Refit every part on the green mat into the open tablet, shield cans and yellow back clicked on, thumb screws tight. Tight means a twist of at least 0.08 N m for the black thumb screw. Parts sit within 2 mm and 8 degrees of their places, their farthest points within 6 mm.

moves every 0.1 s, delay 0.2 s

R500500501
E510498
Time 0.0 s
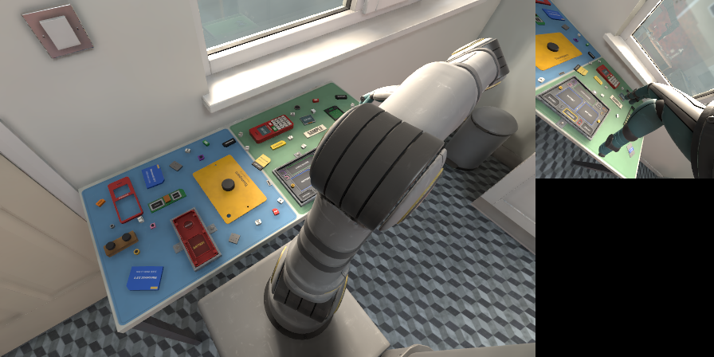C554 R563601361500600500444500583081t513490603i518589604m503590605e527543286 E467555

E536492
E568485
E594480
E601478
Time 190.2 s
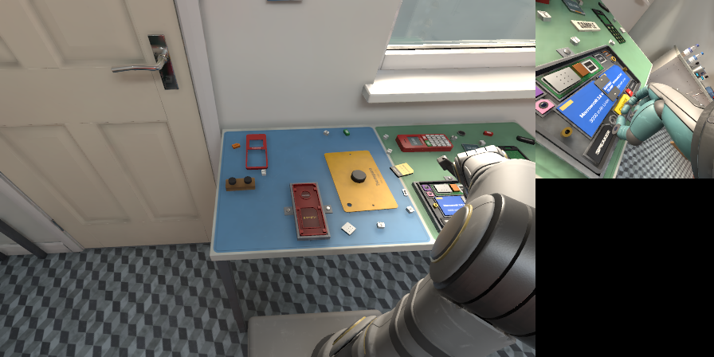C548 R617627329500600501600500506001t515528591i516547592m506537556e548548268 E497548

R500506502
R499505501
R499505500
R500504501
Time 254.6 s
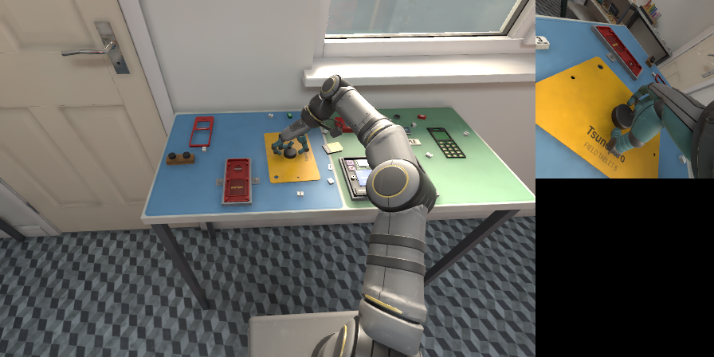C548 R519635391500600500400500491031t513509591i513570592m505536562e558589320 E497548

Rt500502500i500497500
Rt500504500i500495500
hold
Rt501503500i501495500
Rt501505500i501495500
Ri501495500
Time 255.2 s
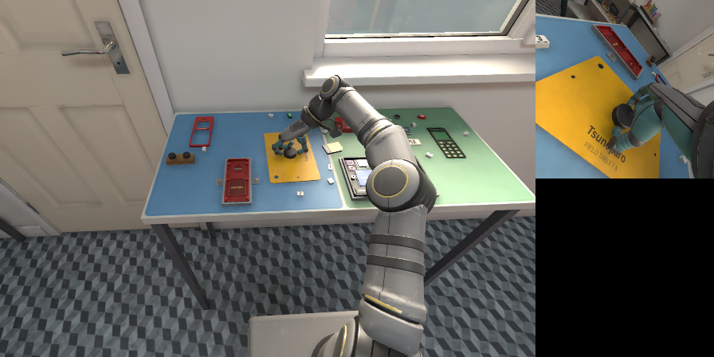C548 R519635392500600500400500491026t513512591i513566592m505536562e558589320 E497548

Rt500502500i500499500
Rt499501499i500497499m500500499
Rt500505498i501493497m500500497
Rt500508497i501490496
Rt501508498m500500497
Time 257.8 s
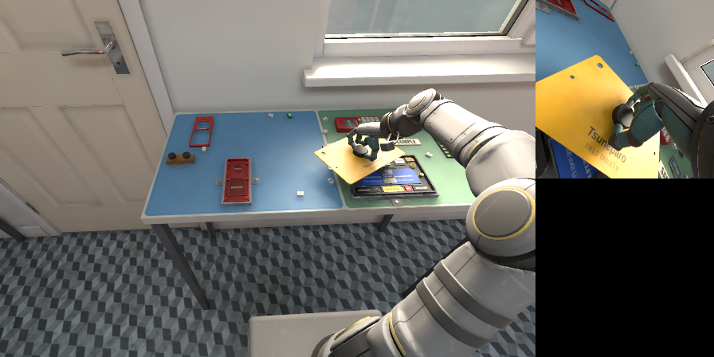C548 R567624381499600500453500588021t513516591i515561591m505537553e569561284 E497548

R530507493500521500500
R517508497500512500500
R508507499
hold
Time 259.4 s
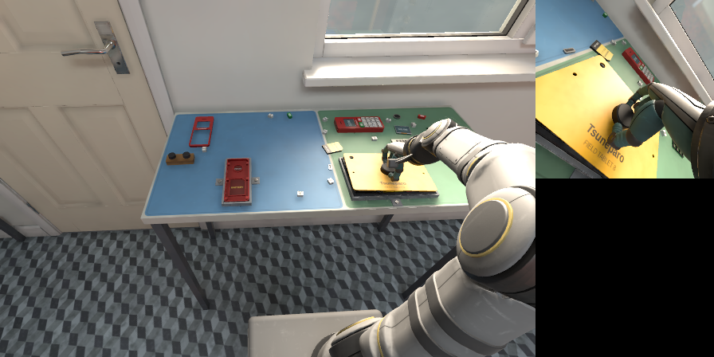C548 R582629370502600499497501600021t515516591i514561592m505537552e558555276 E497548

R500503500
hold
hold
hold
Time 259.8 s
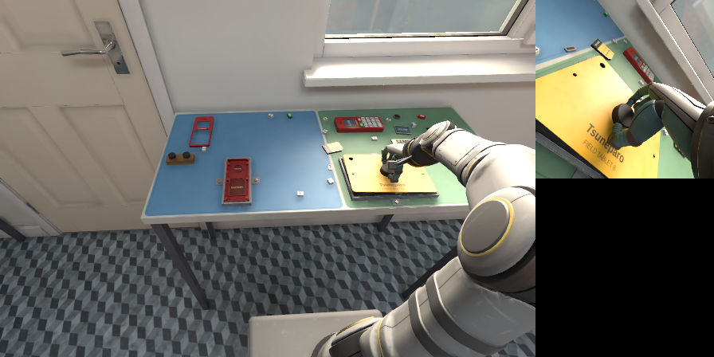C548 R582631370502600499497501600021t515516591i514561592m505537552e559555276 E497548

R500503500
R500505500
R500507500
R500509500
R500511500
R500513500
R500513500t499509498
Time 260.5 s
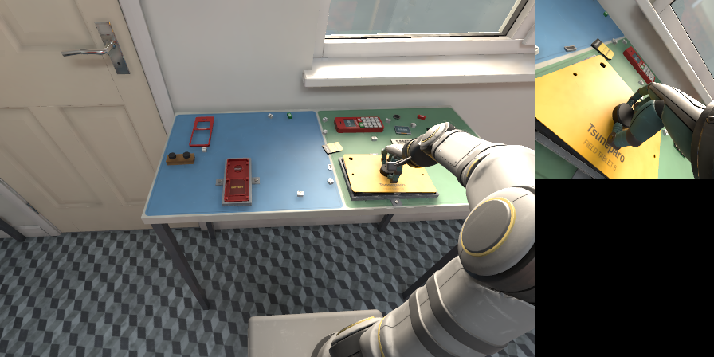C548 R579626371502600500497500600021t515516590i514561591m505537552e556550277 E497548

R500514500
hold
R500513501
R500509501
R500504500499500500500
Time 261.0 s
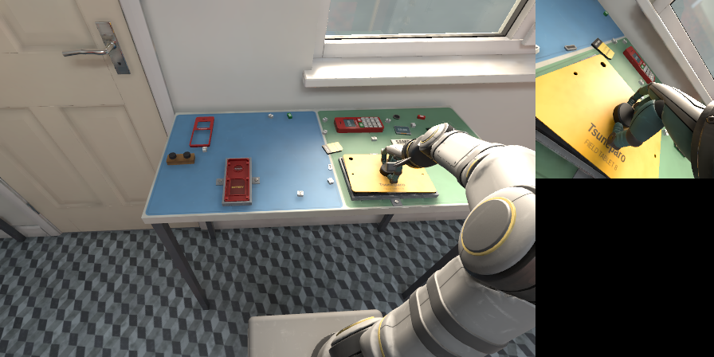C548 R579626371502600500497500600021t515516589i514562590m505537552e556550278 E497548

R500502500
R500500500
hold
hold
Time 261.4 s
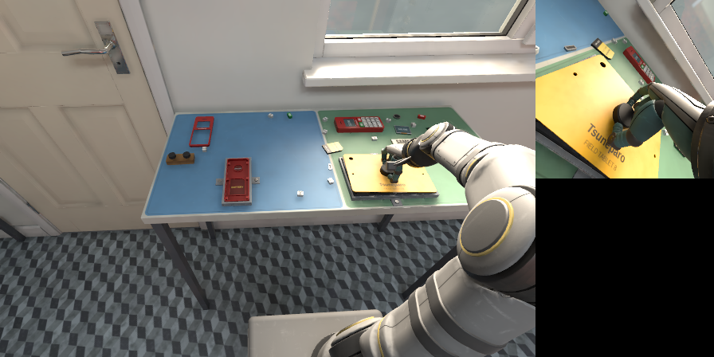C548 R579626371502600500497500600021t515516590i514561590m505537552e556550277 E497548

hold
R500501501
R500501502
R499501502
R499501501
R499501500
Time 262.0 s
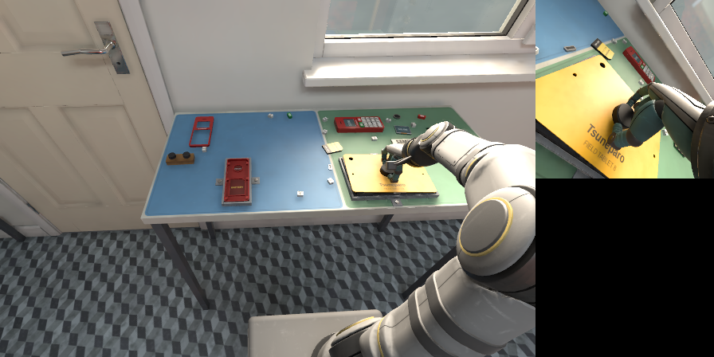C548 R578626371502600500497500600021t515516591i514561591m505537552e555550277 E497548

R499501499
R500501498
hold
R501501499
R502501500
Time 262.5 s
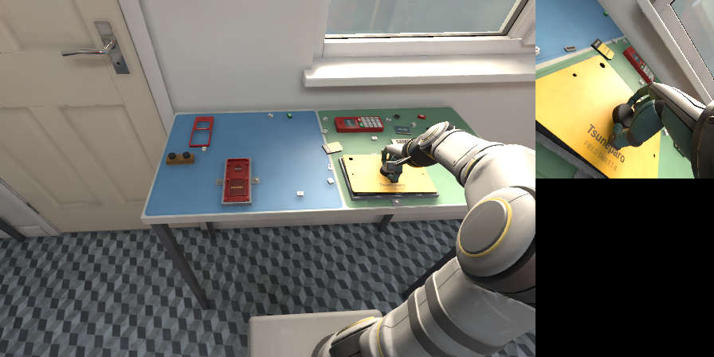C548 R582631370502600500498500600021t514516591i514561591m505537552e558555276 E497548

R502501501
R501501502
hold
R500501502
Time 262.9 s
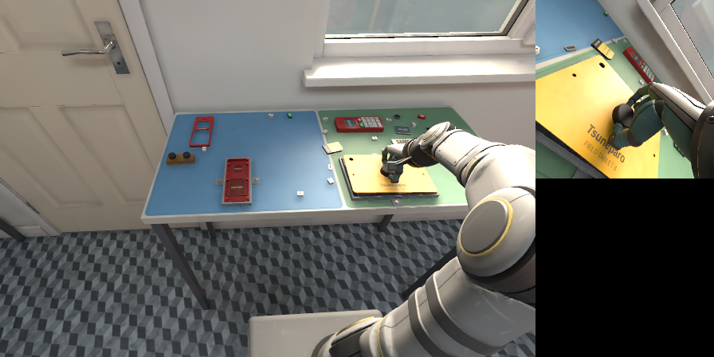C548 R582631370502600500497500600021t514516591i514561591m505537552e559555276 E497548

R499501501
R500501500
R500503500
R500505500
R500507500
R500510500
R500513500
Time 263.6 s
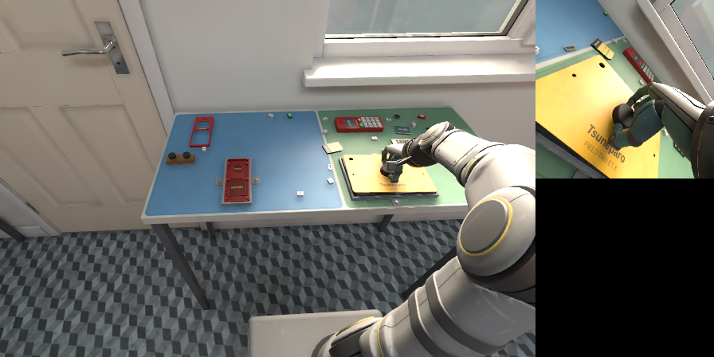C548 R579626371502600500497500600021t514516591i514561591m505537552e555550277 E497548

R500515500
R500516500
R500516500
hold
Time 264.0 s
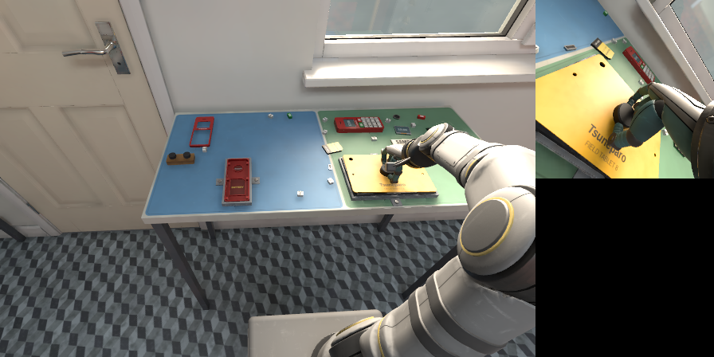C548 R579626371503600500497500600021t514516590i514562590m505537552e556550278 E497548

hold
R500510500
R500505500
R500502500
R500500500
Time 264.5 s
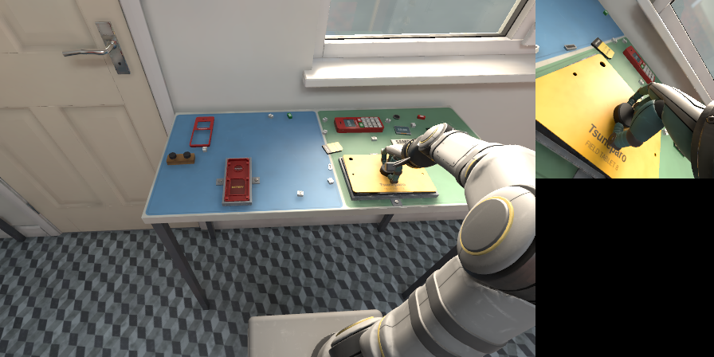C548 R579626371503600500497500600021t514516589i514562590m505537552e556550278 E497548

R500500500
hold
hold
R500501502
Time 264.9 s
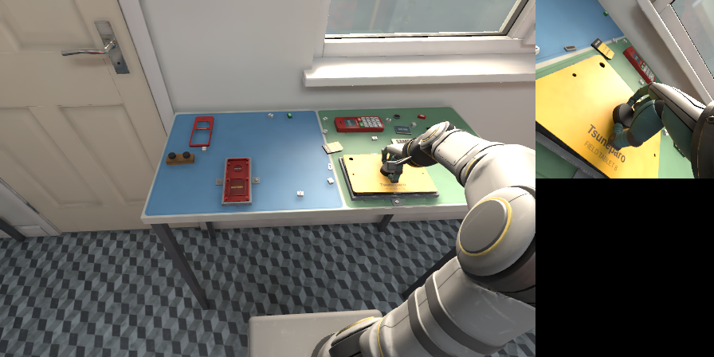C548 R582631370502600500498500600021t514516591i514561591m505537552e558555276 E497548

R500501503
R499501502
R498501501
R497501499
R498501498
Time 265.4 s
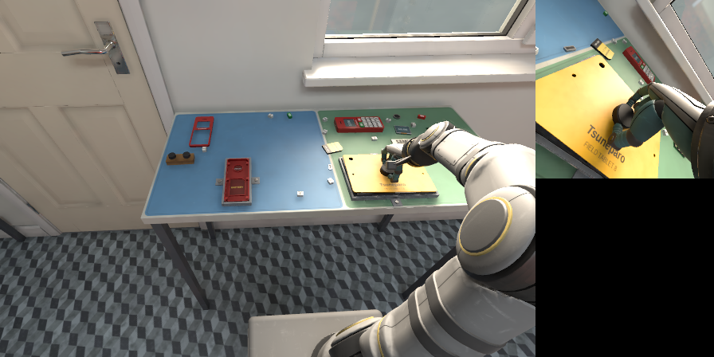C548 R578626371502600500497501600021t514516591i514561591m505537552e555550277 E497548

R500501497
R501501498
R503501499
R503501501
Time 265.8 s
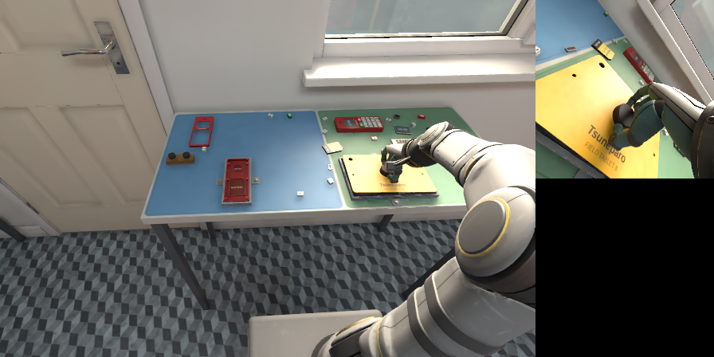C548 R582631370502600500498500600021t514516591i514561591m505537552e558554276 E497548

R503501502
R502501503
R501501504
R499501503
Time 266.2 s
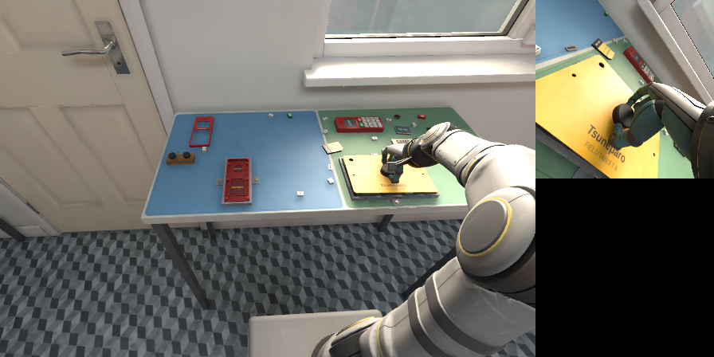C548 R582631370502600499497501600021t514516591i514561591m505537552e559555276 E497548

R499501502
R499501500
R499502499
R500504499
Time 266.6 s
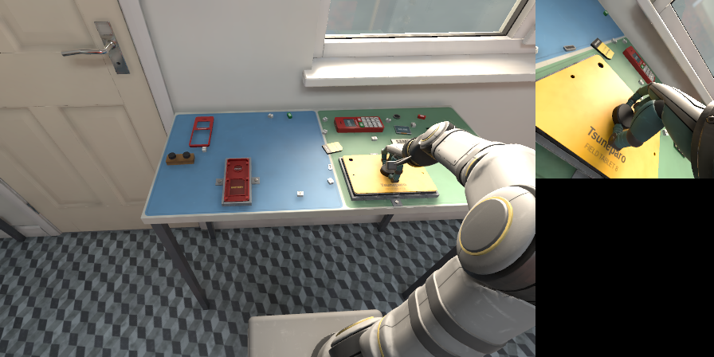C548 R579626371502600500497501600021t513516591i514561591m505537552e556550277 E497548

R500507499
R500510500e508502500
R500512500e509503501
R500514500e508503502
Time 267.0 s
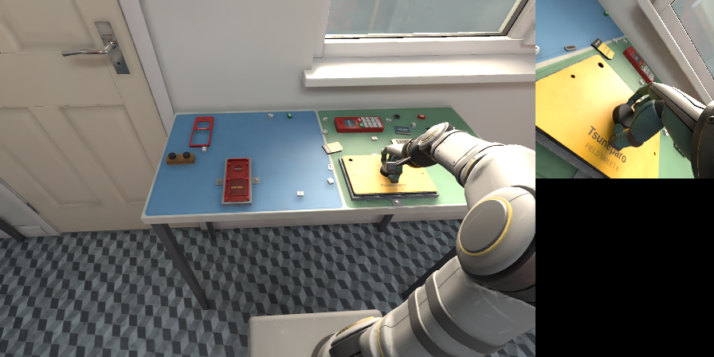C548 R578626371502600500497500600021t513516591i514561591m505537552e555550277 E497548

R500515500
R500516500
hold
hold
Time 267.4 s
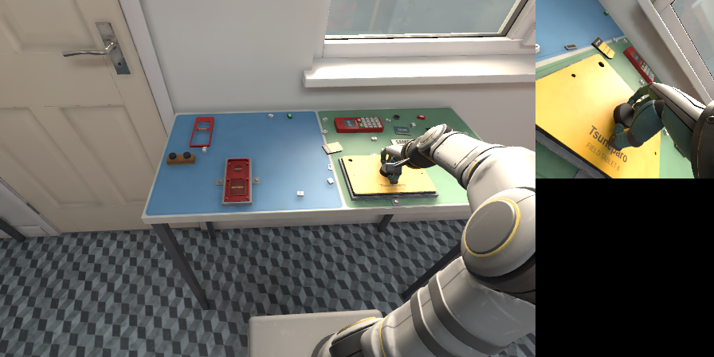C548 R579627371503600500497500600021t513516589i514562590m505537552e557550277 E497548

R500509500
R500503500
R500500500
R500498500
R500498500
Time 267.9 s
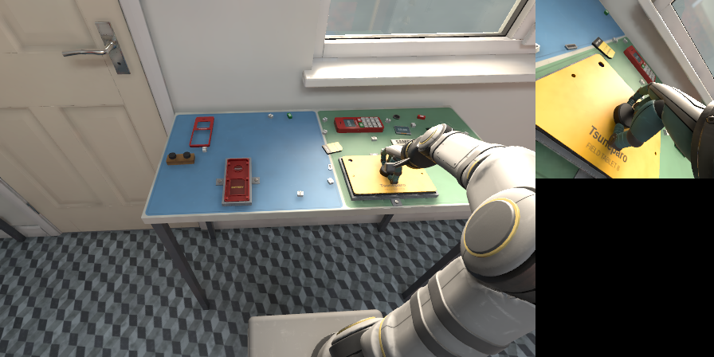C548 R579627371502600500497500600021t513516590i514562590m505537552e557550277 E497548

hold
hold
Rt500507498i501492497
Rt500502499i500497499
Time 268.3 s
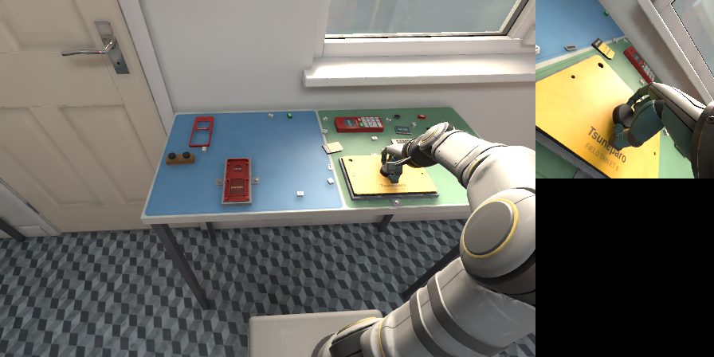C548 R582631370502600499497501600021t513516591i514561591m505537552e559555276 E497548

Rt500499500i500501500
Rt500498500
Rt500497500i500502500
Ri500502500
hold
Ri500501500m500500501
R500498501m500499505
R500496501t500501500
R500493501m500500505
R499492500m500500505
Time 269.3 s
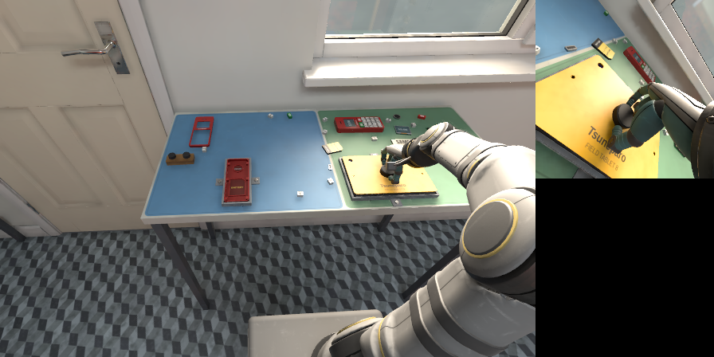C548 R582631370502600499498501600026t513513591i514565592m505537554e559555276 E497548

R497491500m500500504
R488489501m500500503
R477487504
R461488506
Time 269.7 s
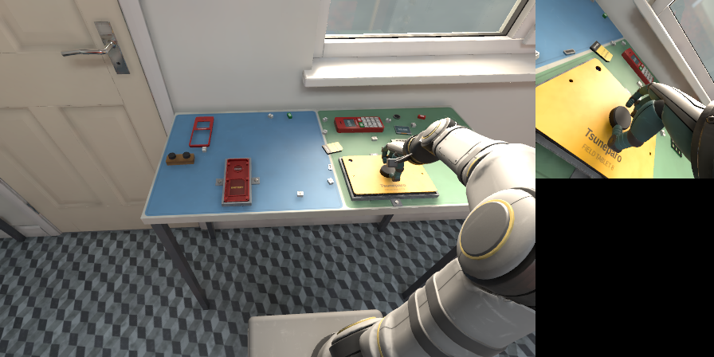C548 R582628370502600499498501600025t513513591i514565592m505536561e558554275 E497548

R448491507
R437495508500500501500
R431497509
R428499510
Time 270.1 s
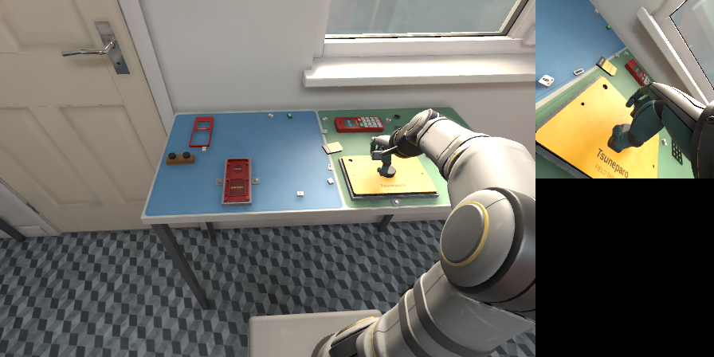C548 R571625371502600499498501600024t513514591i514565592m505537562e552553274 E497548

R426499510
R426500510500499501500
R426500510
R427500510
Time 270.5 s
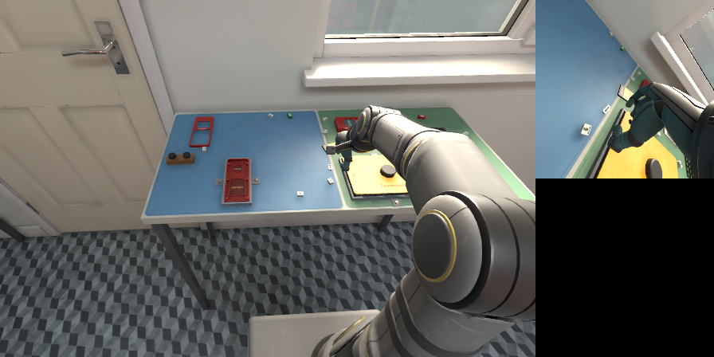C548 R547624374502600499498501600024t513514591i514565592m505537562e545552274 E497548

R426499510
R427500510
R427500510
R427500510501500501500e492514536
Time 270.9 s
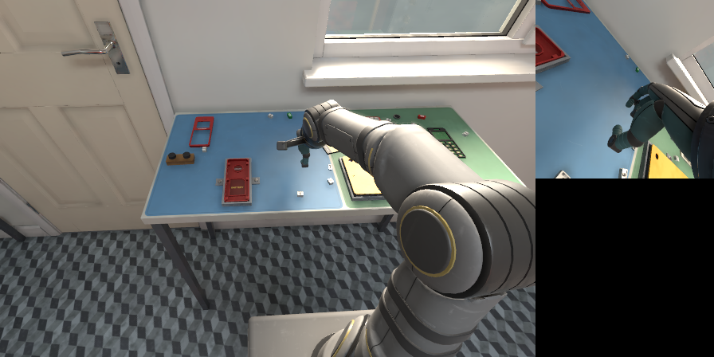C548 R522624378501600499497501600024t513514591i514565592m505537562e545553280 E497548

R426500510
R426500509
R427499509
R427499509
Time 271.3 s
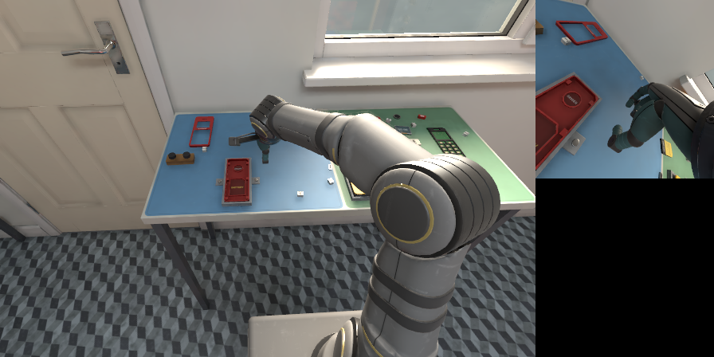C548 R498624381501600499497501600024t513514591i514565592m505537562e542557291 E497548

R427500509500499501500
R428500509
R432501509
R441501508
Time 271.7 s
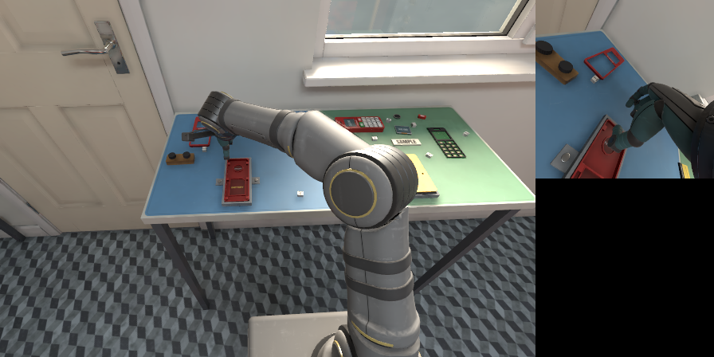C548 R473623384501600499496501600024t513514591i514565592m505537562e532565304 E497548

R452503506
R468505504
R481506502
R492504501
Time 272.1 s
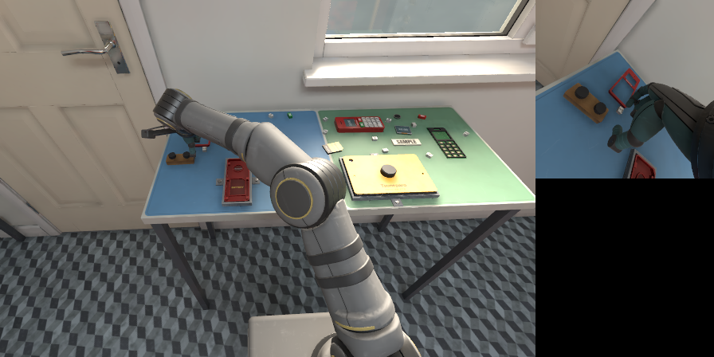C548 R454624386500600499496501600024t513514591i514565592m505537562e516578310 E497548

hold
R500500501
hold
hold
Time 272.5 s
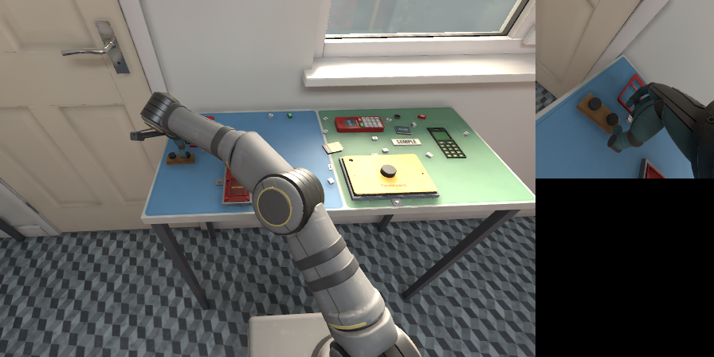C548 R447626387500600499496501600024t513514591i514565592m505537562e511583311 E497548

hold
hold
hold
R502499500
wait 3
Rt500503500i500497500
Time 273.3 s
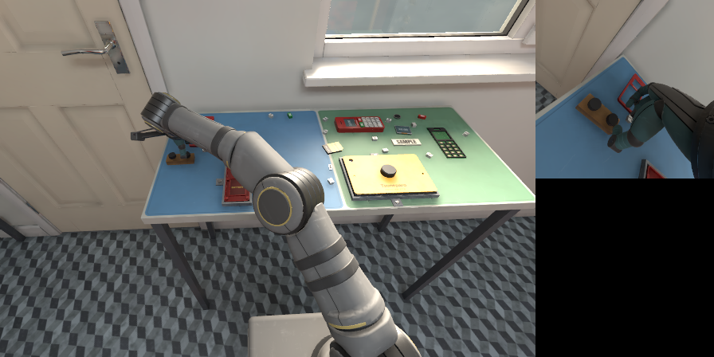C548 R447626387500600499496501600024t513514591i514565592m505537562e511583311 E497548

R500501499t500505500i500495500
R499502499501499500500i500495500
R498504499
R499505499
R500506499t501502500i500499500
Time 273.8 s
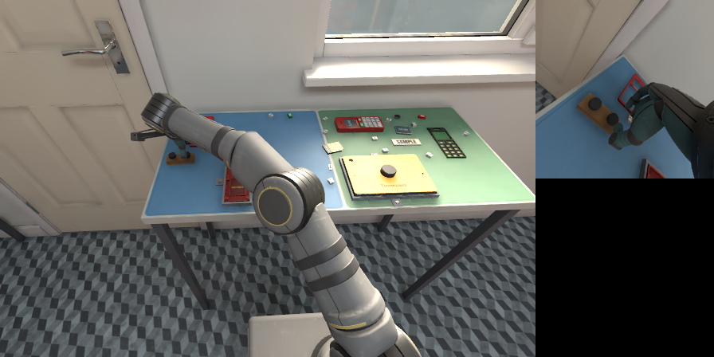C548 R447626387500600500496500600019t513517591i514560592m505537562e511583311 E497548

R500506499t501502499i501496499
R501506500t500500499i500499500
R500506500t500500499i500501500
R501506500
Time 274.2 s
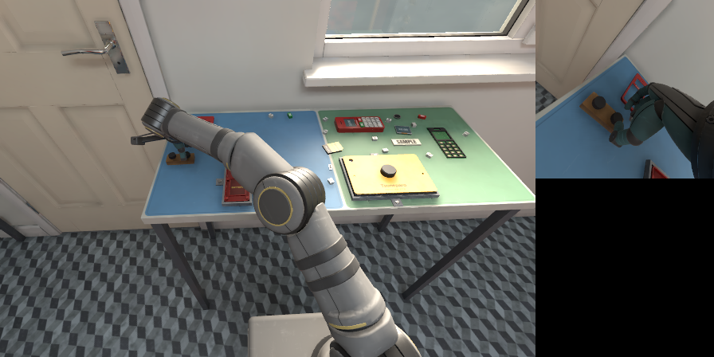C548 R446628387500600500495500600015t514520591i514558591m505537562e511582311 E497548

R501506500
R501505500
R501504500t500500501
R501503500
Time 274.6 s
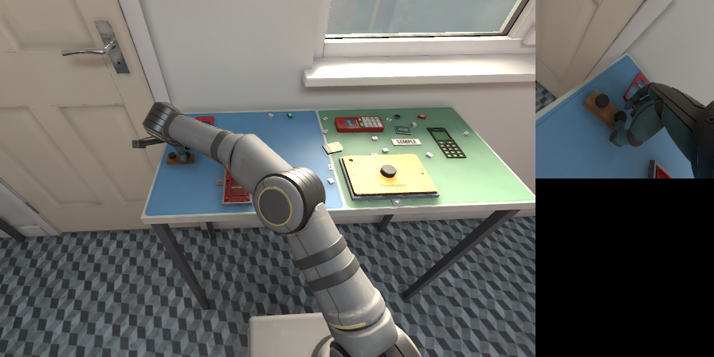C548 R446631387500600500495500600015t514520590i514559591m505537562e512583311 E497548

hold
hold
hold
Rt500503500i500497500
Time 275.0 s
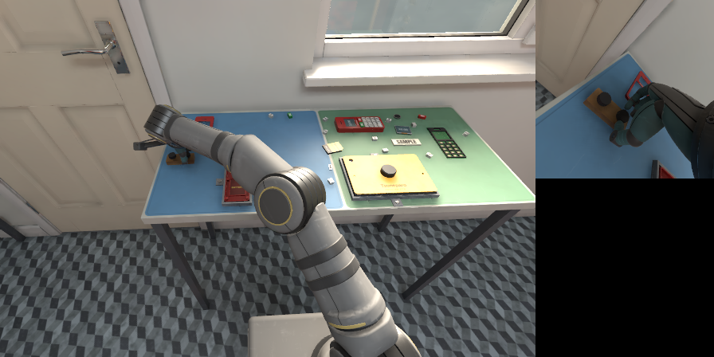C548 R446632387500600500495500600015t514520591i514559591m505537562e512583311 E497548

Rt501505500i501495500
hold
Ri500495500
Ri500495500
Rt499499499i500498499
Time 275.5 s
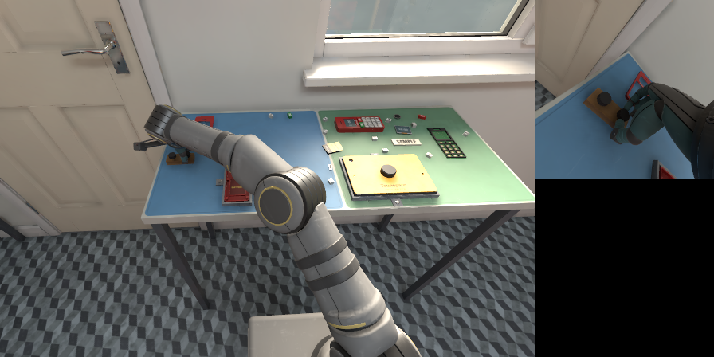C548 R446632387500600500495500600010t514524591i515555591m505537562e512583311 E497548

Rt500503498i501496498m500500498
Rt500506497i501494497m500500497
Ri501495497
Rt501508497i501493497m500500497
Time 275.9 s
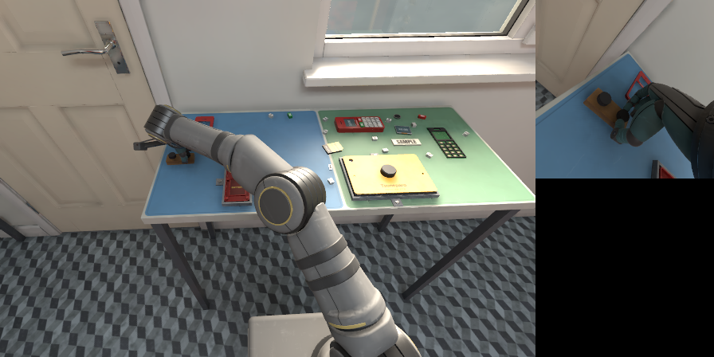C548 R446632387500600500495500600009t514523591i515553591m505537561e512583311 E497548

hold
Rm500500497
hold
hold
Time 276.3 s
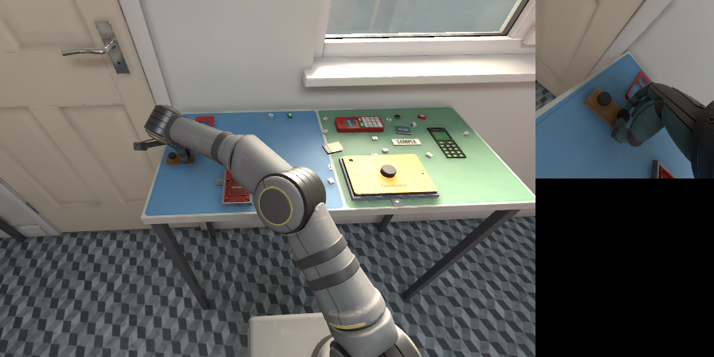C548 R446632387500600500495500600008t514524590i515552591m505537558e512583311 E497548

R501495500m500500498
R501490500
R505480499500497500500
R513473498500493500500m500501498e519484499
R533473496500482500500e546468497
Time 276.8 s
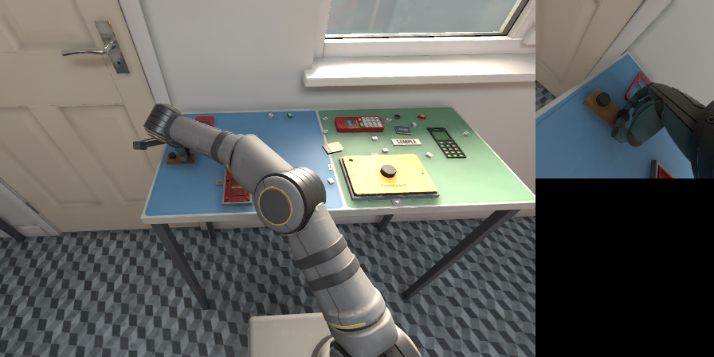C548 R446631387500600500495500600007t514525590i515553591m505537555e512583311 E497548

R552478492500471501500
R567486489500461500500
R574492486499456500500
R577497486499454500500e587492490
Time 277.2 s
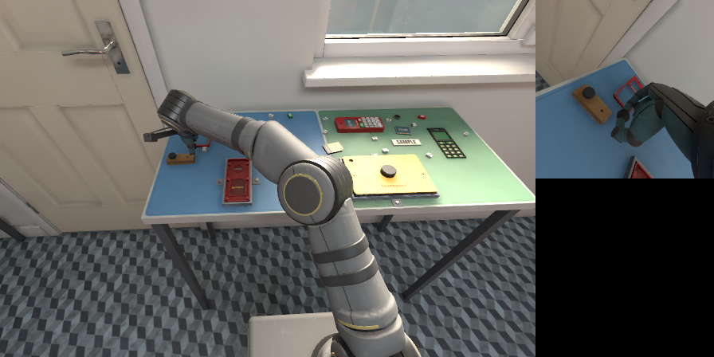C548 R454617386500600500478500598008t515525590i515553591m505538553e523568310 E497548

R578499486500453500500e587510496
R579498486500453501500
R579497487500452501500
R580497487500452501500
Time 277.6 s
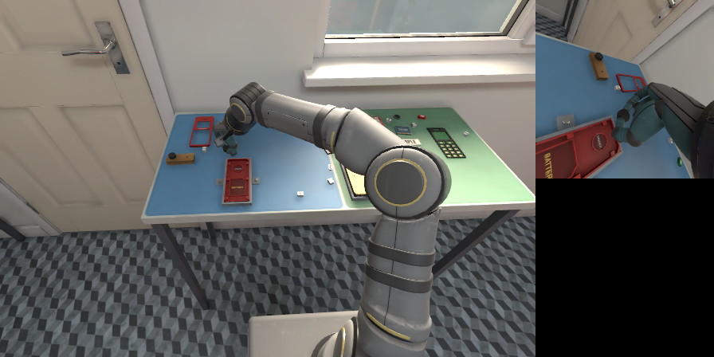C548 R479622381501600500433501574008t515525590i515553591m505538553e552568306 E497548

R580498487500452501500
R580499487499453501500
R579500487499453501500
R579501487499452500500e512531510
